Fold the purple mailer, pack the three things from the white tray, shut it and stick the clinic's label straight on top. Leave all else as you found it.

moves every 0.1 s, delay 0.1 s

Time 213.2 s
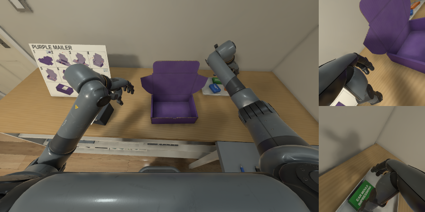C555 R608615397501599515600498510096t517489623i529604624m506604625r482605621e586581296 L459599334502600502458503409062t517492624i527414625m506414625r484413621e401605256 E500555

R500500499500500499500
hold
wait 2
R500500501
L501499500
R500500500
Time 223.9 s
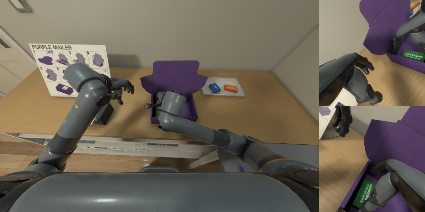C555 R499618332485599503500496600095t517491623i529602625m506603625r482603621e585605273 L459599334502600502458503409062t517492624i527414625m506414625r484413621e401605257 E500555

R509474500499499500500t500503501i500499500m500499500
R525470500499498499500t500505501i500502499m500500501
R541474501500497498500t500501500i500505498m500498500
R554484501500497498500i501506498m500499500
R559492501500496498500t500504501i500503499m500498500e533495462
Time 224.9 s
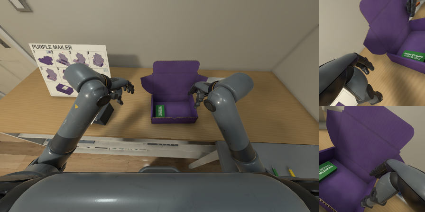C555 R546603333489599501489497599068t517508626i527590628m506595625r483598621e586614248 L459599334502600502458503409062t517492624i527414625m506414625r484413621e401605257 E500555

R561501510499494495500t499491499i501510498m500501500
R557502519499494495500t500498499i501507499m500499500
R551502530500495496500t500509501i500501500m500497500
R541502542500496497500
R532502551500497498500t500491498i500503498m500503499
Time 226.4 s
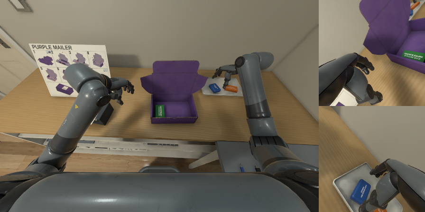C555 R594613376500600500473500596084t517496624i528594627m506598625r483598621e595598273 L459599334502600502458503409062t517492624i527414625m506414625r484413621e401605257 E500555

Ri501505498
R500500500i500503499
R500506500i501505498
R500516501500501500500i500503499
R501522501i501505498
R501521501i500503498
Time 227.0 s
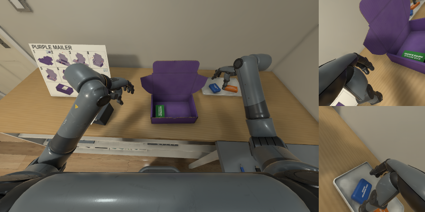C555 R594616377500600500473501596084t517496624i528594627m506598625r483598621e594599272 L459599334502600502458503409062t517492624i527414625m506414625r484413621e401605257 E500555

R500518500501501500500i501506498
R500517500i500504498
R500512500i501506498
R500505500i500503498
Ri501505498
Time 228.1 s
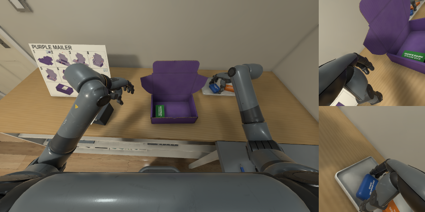C555 R594626377500600500475500597078t517500624i528594627m506594625r483594621e593602269 L459599334502600502458503409062t517492624i527414625m506414625r484413621e401605257 E500555

Rt500504500i500504498m500495500r500495500
Rt500504500i501506498m500495500r500495500
Rt500504500i501508498m500495500r500495500
Rt500503500i501506498m500499499r500502500
Rt500508501i500501500m500498500
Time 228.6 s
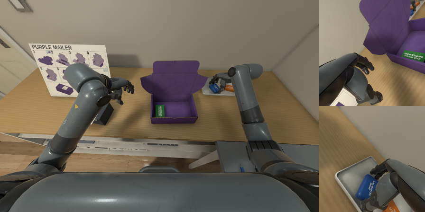C555 R594626377500600500475500597074t517503624i528598626m506589625r484587621e593602269 L459599334502600502458503409062t517492624i527414625m506414625r484413621e401605257 E500555

Rt500513500i500495501m500497499
Rm500495500
Ri500496501m500493500r500499500
Ri500498500m500490500
Ri500498500
Rt500509500i500498500r500499500
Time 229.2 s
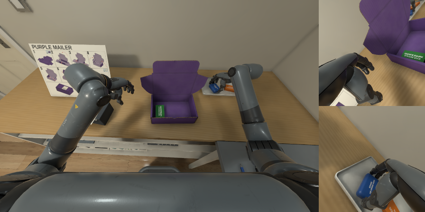C555 R594626377500600500475500597069t517508624i528594627m506592625r484590621e593602269 L459599334502600502458503409062t517492624i527414625m506414625r484413621e401605257 E500555

R500491500t500514499i500497500m500489499
R499478499t500515499i500496500
R495467490t500516499m500488499r500499500
R488463474t500516499i500496500
R481469459499501500500e501511478
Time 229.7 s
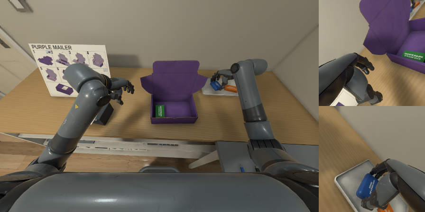C555 R593618375500600500475500597067t517508624i528592626m506591625r484589621e594601269 L459599334502600502458503409062t517492624i527414625m506414625r484413621e401605257 E500555

R476479449499502500500
R473487444499503500500
R472489442499503501500
R468489446499503501500
R461490453499504501500
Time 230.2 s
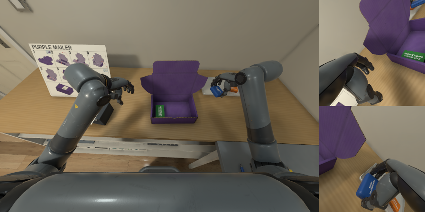C555 R580606349500600501478499598067t517508624i528592626m506591625r484589621e593608252 L459599334502600502458503409062t517492624i527414625m506414625r484413621e401605257 E500555

R451493465499505500500
R442496478499507500500
R437497489499507501500
R436498495499505501500
R437498498499504500500
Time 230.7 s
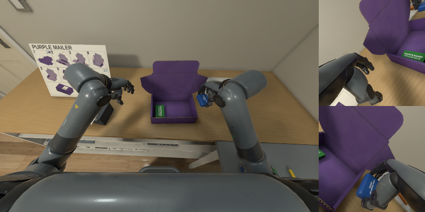C555 R553603333500600501489499599067t517508624i528592626m506591625r484589621e588612249 L459599334501600502458503409062t517492624i527414625m506414625r484413621e401605257 E500555

R437498500499505500500
R439502501500504501500
R442509500500503501500
R458522500500503501500
R479537500
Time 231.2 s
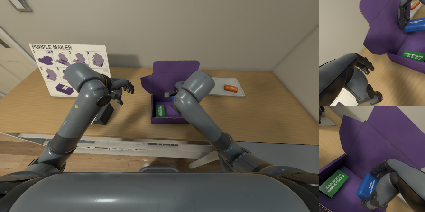C555 R520604333500600500498500600067t517508624i528592626m506591625r484589621e575613266 L459599334501600502458503409062t517492624i527414625m506414625r484413621e401605257 E500555

R494543500
R500539500
R501530500
R500521500
R500512500
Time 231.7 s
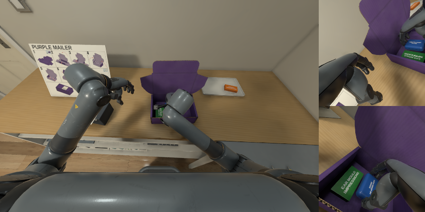C555 R514623333500600500499500600067t517508624i528592626m506591625r484589621e576615257 L459599334502600502458503409062t517492624i527414625m506414625r484413621e401605257 E500555

hold
hold
Ri500497501r500499500
Rt500507500i500498500m500494500
Rt500499500i500500499m500500501r500501500
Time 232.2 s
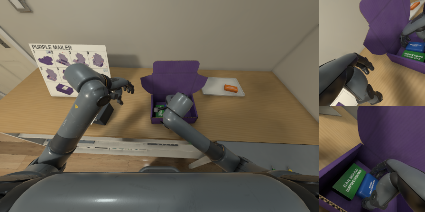C555 R514626333500600500499500600067t517508624i528592626m506591625r484589621e577616256 L459599334502600502458503409062t517492624i527414625m506414625r484413621e401605257 E500555

Ri500501500m500501500
Rt500499500i500502500m500502500r500503500
Rt500498500i500503501m500502500r500503500
Rt500497500m500503500r500504500
Rt500491500i500505500m500504500r499506500
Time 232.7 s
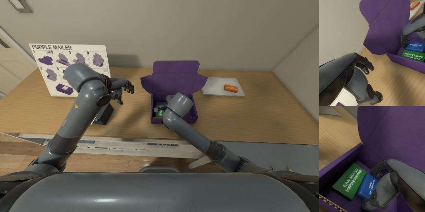C555 R514626333500600500499500600072t517506624i528595626m506594625r483591621e577616256 L459599334502600502458503409062t517492624i527414625m506414625r484413621e401605257 E500555

Rm500502500
hold
Ri500503499
Ri500500499
Ri500501499
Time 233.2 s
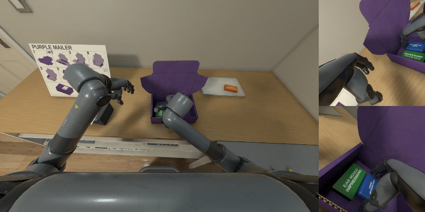C555 R514626333500600500499500600084t516497624i528598626m506597625r483597621e577616256 L459599334502600502458503409062t517492624i527414625m506414625r484413621e401605257 E500555

Ri500502499
Ri500504498
R500493499i500504498
R500482499i500504498
R501475500i500504498
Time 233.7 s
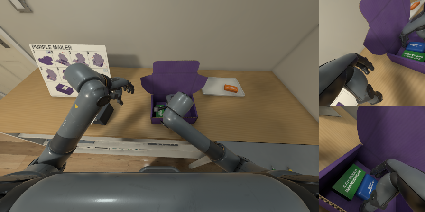C555 R514624333500600500499500600083t516497624i528595627m506597625r483597621e577615256 L459599334502600502458503409062t517492624i527414625m506414625r484413621e401605257 E500555

R500474500i500504498
R500482500i500504498
R500492500i500504498
Ri500505498
hold
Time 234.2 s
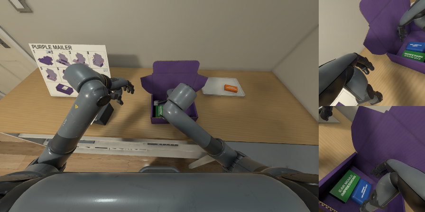C555 R514615333500600500499500600083t516497624i528595627m506597625r483597621e574615261 L459599334502600502458503409062t517492624i527414625m506414625r484413621e401605257 E500555

Ri500503498r500499500
R502492500t500505500i500501498m500495499r501494500
R506479500t500511500i500496498m500489500r501489500
R521474500500501500500t500511500r500495500
R542479500500503500500t500503500i499493499m500495500r500495500
R557487499499504500500t500503500i500496500m500497500r500497500
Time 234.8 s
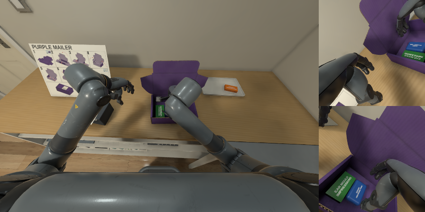C555 R518608333500600500499500600068t517506624i528592625m506588625r484588621e574614263 L459599334502600502458503409062t517492624i527414625m506414625r484413621e401605257 E500555

R562492499500504499500i500495500
R563495500500505499500t500501500i500499500m500499500e526496474
R562497501500505499500t500508500i500496500m500497500e522496475
R562499505500506499500t500501500i500499500m500499500e517497478
R562500509500507500500t500507500i500495500m500498500
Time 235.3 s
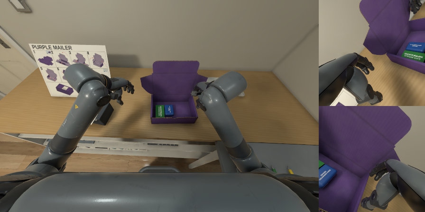C555 R550604333500600500508500600060t517509624i527586625m506585625r484585621e586613251 L459599334502600502458503409062t517492624i527414625m506414625r484413621e401605257 E500555

R560502516500507500500t500497500i500500499m500502500
R557504524500507499500i500501500
R553504532500506499500i500502500
R550504539500505499500
R548505542501505499500
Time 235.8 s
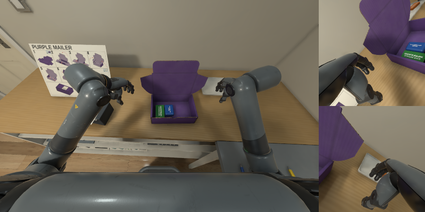C555 R582605343499600499519501598059t517509624i527585625m506585625r484585621e592610249 L459599334502600502458503409062t517492624i527414625m506414625r484413621e401605257 E500555

R548505542501505499500
R547505541501505499500
R547504542501505499500
R546506542501504499500
R544508540501504499500
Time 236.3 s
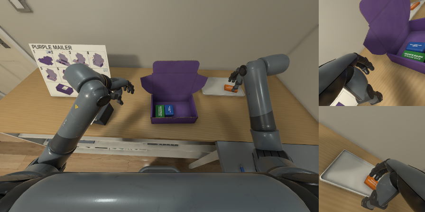C555 R609608365499600499528501596060t517509624i527585625m506585625r484585621e597602264 L459599334502600502458503409062t517492624i527414625m506414625r484413621e401605257 E500555

R533514529501503499500
R515522515501502499500
R503520504
R499510501
hold
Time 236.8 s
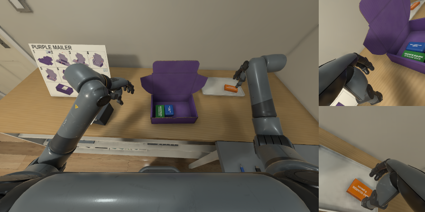C555 R623616377499600499532501595060t517509624i527585625m506585625r484585621e597596272 L459599334502600502458503409062t517492624i527414625m506414625r484413621e401605257 E500555

R499501500
hold
R499506500
R497515500
R497520499
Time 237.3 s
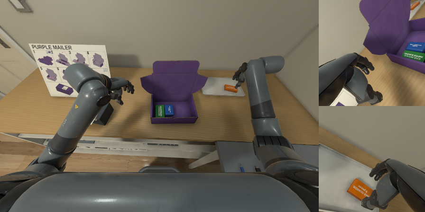C555 R623617377500600500532500595060t517509624i527585625m506585625r484585621e597597272 L459599334502600502458503409062t517492624i527414625m506414625r484413621e401605257 E500555

R498520500501501500500
R499519500
R500518500500500500500
R500512500
R500505500
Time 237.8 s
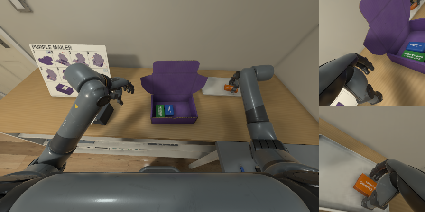C555 R622628377500600500533500594060t517509624i527585625m506585625r484585621e595600269 L459599334502600502458503409062t517492624i527414625m506414625r484413621e401605257 E500555

hold
hold
Rt500502500i500496500m500497500r500497500
Rt500504500i500495500m500495500r500495500
Ri500495500m500495500
Rt500504500i500495500m500495500r500495500
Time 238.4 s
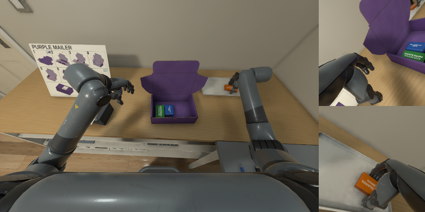C555 R622629377500600500533500594056t517510624i527582625m506583625r484583621e595601269 L459599334502600502458503409062t517492624i527414625m506414625r484413621e401605257 E500555

Rt500503500i500495500m500495500r500495500
Rt500504500i500495500m500494500r500495500
Ri500495500m500494500r500495500
Rt500504500i500495500m500494500r500495500
Rt500501500i500499500m500499500r501494500
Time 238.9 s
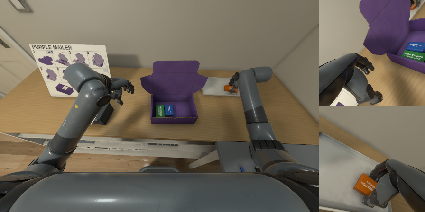C555 R622629377500600500533500594044t517515624i526575625m506575625r485576621e595601269 L459599334502600502458503409062t517492624i527414625m506414625r484413621e401605257 E500555

Rt500507499i500498500m500499499
Rt501513498i500496499m500498499r500499500
Rt501515498i500494499m500497499r500498499
Rt500516498i499492499m500495499
Rt500515498
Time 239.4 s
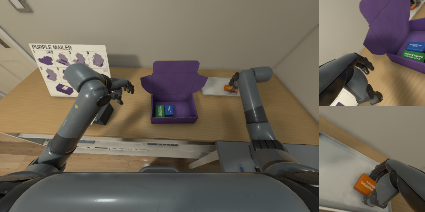C555 R622629377500600500533500594042t517516624i526574625m506574625r485573621e595600269 L459599334502600502458503409062t517492624i527414625m506414625r484413621e401605257 E500555

Rr500498500
hold
hold
R500486500
R498471498
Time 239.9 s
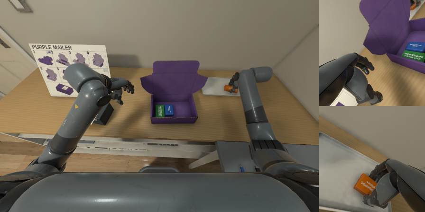C555 R622629377500600500533500594041t517516624i526574625m506574625r485573621e595601269 L459599334502600502458503409062t517492624i527414625m506414625r484413621e401605257 E500555

R486462490500499500500
R473464479500497500500
R461472470500496500500
R453482464499495500500
R450488462499494500500
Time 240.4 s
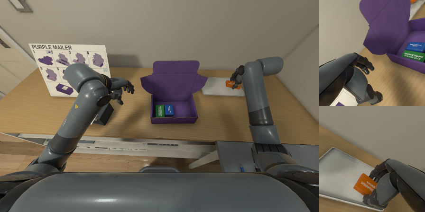C555 R612612369500600501530499596041t517516624i526574625m506574625r485573621e596602265 L459599334502600502458503409062t517492624i527414625m506414625r484413621e401605257 E500555

R450489462499494501500
R449489462499494501500e494511479
R449488462499494500500
R448490463499494500500
R446493465499494501500
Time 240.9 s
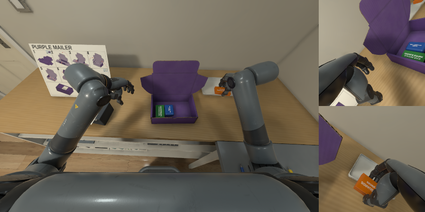C555 R584606349501600501519499598041t517516624i526574625m506574625r485573621e592609253 L459599334502600502458503409062t517492624i527414625m506414625r484413621e401605257 E500555

R444496468499493501500
R442498472499492501500
R440500480499493501500
R438503489499493500500
R441510496499494500500
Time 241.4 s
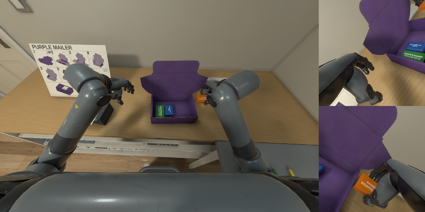C555 R554603334500600501507499600041t517516624i526574625m506574625r485573621e586613250 L459599334501600502458503409062t517492624i527414625m506414625r484413621e401605257 E500555

R448519500499495501500
R467532501
R486542501
R497542500500499501500
R500536499
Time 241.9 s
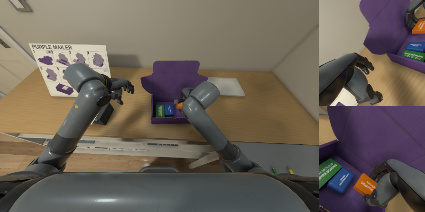C555 R532616334500600500500500600041t517516624i526574625m506574625r485573621e582615251 L459599334502600502458503409062t517492624i527414625m506414625r484413621e401605257 E500555

R500526500e507499486
R500517500
R500509500
hold
hold
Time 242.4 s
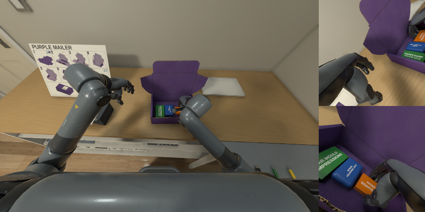C555 R532629334500600500500500600041t517516624i526574625m506574625r485573621e584615244 L459599334502600502458503409062t517492624i527414625m506414625r484413621e401605257 E500555

hold
Rt501507499i500496499m500498499r500498500
Rt500501500i500499500m500499500r500499500
Rt500499500i500501500m500501500r500501500
Rt500499500i500502500m500502500r500502500
Rt500499500i500503500m500503500r500503500
Rt500498500i500503500m500503500r500503500
